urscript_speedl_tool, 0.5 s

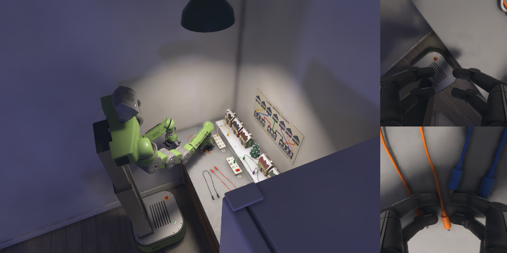R 23 1533 1235, -10 99 -7, 91 12 40, 17, tips 19 -17 131, 18 17 130, -18 17 131, -18 -17 130. L -236 1480 1249, 0 100 0, 95 1 -32, 25, tips 18 20 131, 18 -21 131, -18 -21 131, -18 21 130. Base. Camera 1532, -5 71 70, 100 7 0

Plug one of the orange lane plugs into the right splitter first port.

speedl(in_tool([0.000, 0.000, 0.000, 0.00, 0.00, 0.00]), a=5) # right
rq_move(241) # right
set_thumb([0.000, 0.010, 0.000]) # right
set_index([0.000, -0.011, -0.001]) # right
set_middle([0.000, -0.011, 0.000]) # right
set_ring([0.000, 0.010, 0.000]) # right
speedl(in_tool([0.000, 0.000, 0.000, 0.00, 0.00, 0.00]), a=5) # left
rq_move(204) # left
set_thumb([0.000, 0.000, 0.000]) # left
set_index([0.000, 0.000, 0.000]) # left
set_middle([0.000, 0.000, 0.000]) # left
set_ring([0.000, 0.000, 0.000]) # left
set_base([0.000, 0.000, 0.000])
